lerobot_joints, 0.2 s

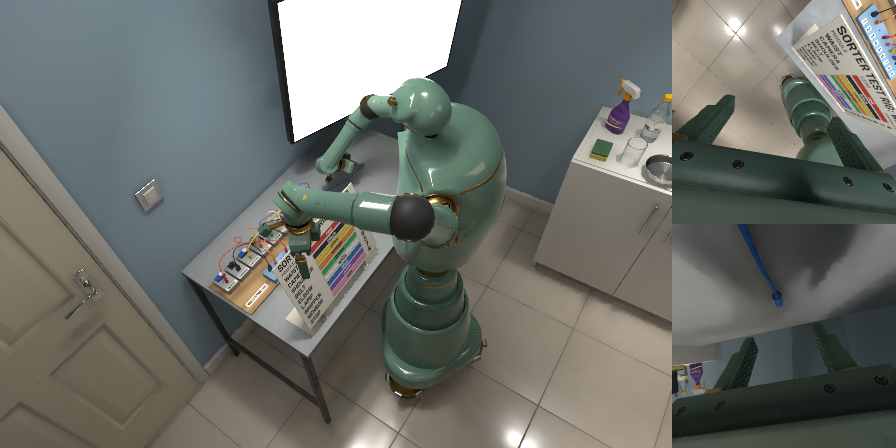R joints 50 52 -92 75 97 -127 29, 283 -517 66, -51 -65 -57, 79 -61 -1, 66. L joints -9 145 20 113 164 -84 55, 378 288 500, 0 0 -100, 0 -100 0, 110. Torso joints 415. Base. Camera 190 1005 1487, 9 -64 -77, -100 -3 -10
{"right_j1.pos": 49.6, "right_j2.pos": 52.0, "right_j3.pos": -92.1, "right_j4.pos": 75.4, "right_j5.pos": 97.1, "right_j6.pos": -126.7, "right_j7.pos": 29.3, "right_grip.pos": 60, "left_j1.pos": -9.1, "left_j2.pos": 144.6, "left_j3.pos": 19.8, "left_j4.pos": 113.3, "left_j5.pos": 164.2, "left_j6.pos": -83.8, "left_j7.pos": 54.9, "left_grip.pos": 100, "t1.pos": 415.1, "forward.pos": 0.0, "left.pos": 0.0, "turn_left.pos": 0.0}

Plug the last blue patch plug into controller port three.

{"right_j1.pos": 47.7, "right_j2.pos": 50.8, "right_j3.pos": -91.4, "right_j4.pos": 71.3, "right_j5.pos": 94.3, "right_j6.pos": -122.3, "right_j7.pos": 26.6, "right_grip.pos": 24, "left_j1.pos": -9.1, "left_j2.pos": 144.7, "left_j3.pos": 19.8, "left_j4.pos": 113.3, "left_j5.pos": 164.2, "left_j6.pos": -83.8, "left_j7.pos": 54.9, "left_grip.pos": 100, "t1.pos": 415.1, "forward.pos": 0.0, "left.pos": 0.0, "turn_left.pos": 0.0}
